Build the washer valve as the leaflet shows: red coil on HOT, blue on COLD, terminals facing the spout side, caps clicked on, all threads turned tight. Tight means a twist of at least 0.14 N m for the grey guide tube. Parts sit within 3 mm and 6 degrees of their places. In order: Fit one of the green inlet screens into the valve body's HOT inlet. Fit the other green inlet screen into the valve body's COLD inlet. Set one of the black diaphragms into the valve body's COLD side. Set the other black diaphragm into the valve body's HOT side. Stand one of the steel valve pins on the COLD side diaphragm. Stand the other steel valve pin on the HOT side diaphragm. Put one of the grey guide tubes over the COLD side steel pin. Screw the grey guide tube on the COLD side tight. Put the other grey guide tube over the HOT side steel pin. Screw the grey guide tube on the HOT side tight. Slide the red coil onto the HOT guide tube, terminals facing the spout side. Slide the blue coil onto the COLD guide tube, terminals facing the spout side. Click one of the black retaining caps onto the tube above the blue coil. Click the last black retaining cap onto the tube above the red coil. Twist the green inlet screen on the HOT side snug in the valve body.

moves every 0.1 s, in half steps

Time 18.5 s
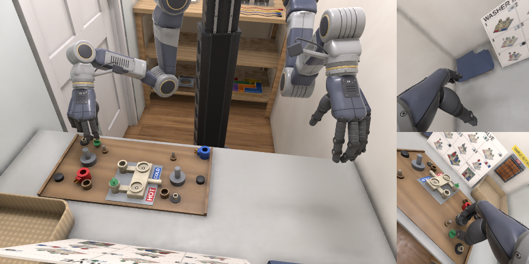C543 R425643405500600499510499401019t515530624i524564625m506564625r490540566l478540558e473632466 L574598358498600499485501599096t515512623i521394624m504394625r487393622l472396602e581608432

R495516512502512500500l501500501
Rl500499501
R500500502
hold
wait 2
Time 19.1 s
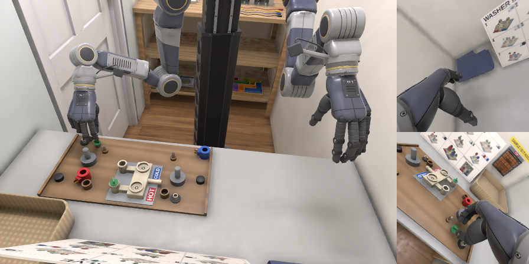C543 R424646407500600500505500400019t515530624i524564625m506564625r490540566l478539560e475632467 L574599358498600499485501599096t515512623i521394624m504394625r487393622l472396602e581608432

R500512500t500505500i500495500m500496500
R498524500500500502500
R500528500i500495500m500496500
R500524502t500504500i500495500m500496500
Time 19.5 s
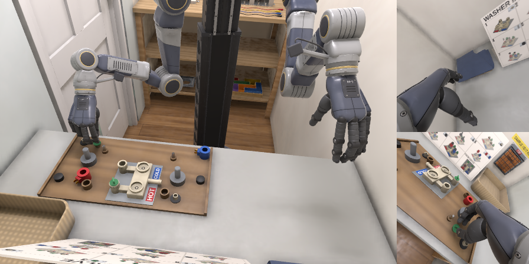C543 R423649406500600500505500400011t515534624i524559625m506561625r490540566l478539560e477632468 L574599358498600499485501599096t515512623i521394624m504394625r487393622l472396602e581608432

R500516502t500504500i500495500m500496500
R500508502t500504500i500494500m500496500
Rt500504500i500495500m500496500
Rm500496500
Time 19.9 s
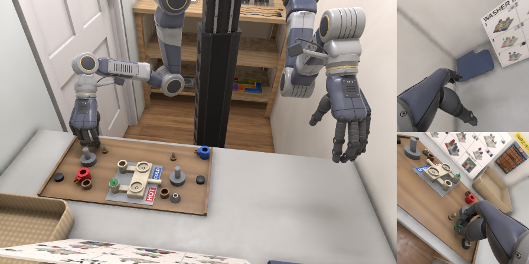C543 R423652406500600500505500400002t515538625i524553626m506556625r490540566l478539560e478632468 L574599358498600499485501599096t515512623i521394624m504394625r487393622l472396602e581608432

Rt500501499m501500500
Rt501506498i499497499m500499499r500500499l500500499
R500492502t501508497i499496498m500498498r500500497l501500497
R502482502500496500500
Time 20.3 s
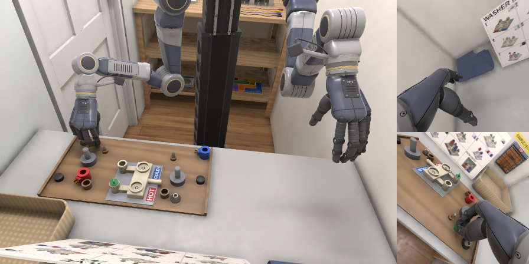C543 R423652406500600500505500400001t515538624i524552626m506556625r490540565l479539558e478632468 L574599358498600499485501599096t515512623i521394624m504394625r487393622l472396602e581608432

R511460493500476500500m500497499r500500497l501501497
R523446482500452500500r500500497l500500498
R539450465500428500500l500500498
R556464451500414500500r500501497l500500498e425482464
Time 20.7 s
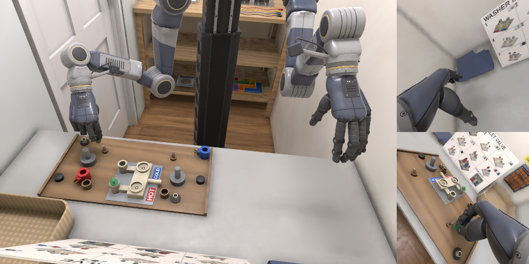C543 R428643402499600500538500407000t515539624i525552625m507556625r490540561l479539555e467631463 L574598358498600498485501599096t515512623i521394624m504394625r487393622l472396602e581608432

R565480442500408500500
R569492442500406500500
R571496440500406498500m499496498r499501499l500501499e434464451
R565500444500410498500e422454458
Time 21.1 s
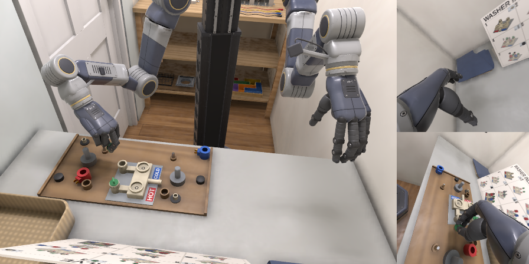C543 R442640389499600500589501454000t515539624i525552625m506555625r490541559l479540554e453625453 L574599358498600499485501599096t515512623i521394624m504394625r487393622l472396602e581608432

R549504460500432498500e435458469
R532506475498458498500e458470478
R519504488498480498500e475482490
R508502497498492500500e486490497
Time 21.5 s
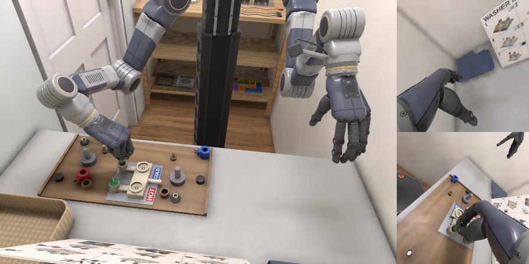C543 R450641382500600500599500489000t515538624i525552625m506555625r490542558l478541553e442618449 L574599358498600499485501599096t515512623i521394624m504394625r487393622l472396602e581608432

Re490492501
hold
R502498502
hold
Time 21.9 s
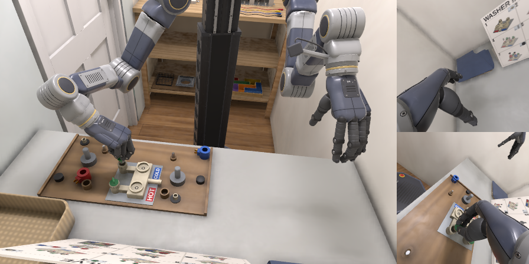C543 R450642382500600499600500490000t515538624i525552625m506555625r490542558l478541553e441617449 L574599358498600499485501599096t515512623i521394624m504394625r487393622l472396602e581608432

hold
hold
R500498502500506500500e492496505
R500500502502516498500e487498515
R498500502502524498500
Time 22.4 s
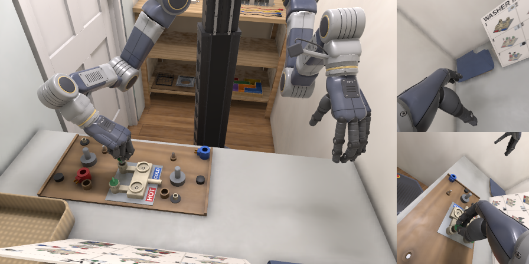C543 R450642382501600500598500482000t515538624i525552625m506555625r490542558l478541553e440617451 L574599358498600499485501599096t515512623i521394624m504394625r487393622l472396602e581608432

R500500504502526498500
R500502502502520498500
R500504502
R500508502
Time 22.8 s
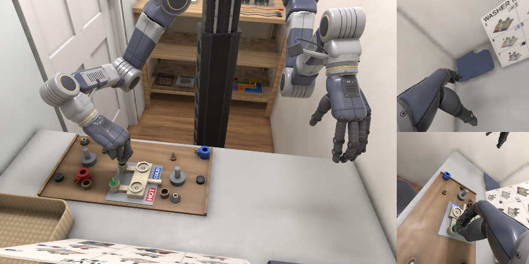C543 R450643382502600501596499471000t515538624i525552625m506555625r490542558l478541553e441619453 L574599358498600499485501599096t515512623i521394624m504394625r487393622l472396602e581608432

R502508502
R502508502
R502508504
R500506504
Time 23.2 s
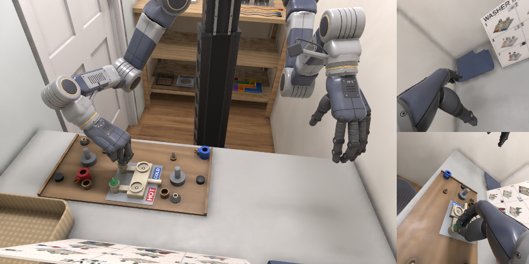C543 R450645382502600501596499471000t515538624i525552625m506555625r490542558l478541553e442619454 L574599358498600499485501599096t515512623i521394624m504394625r487393622l472396602e581608432

R500506502
R502508502
R502508502
R502506502
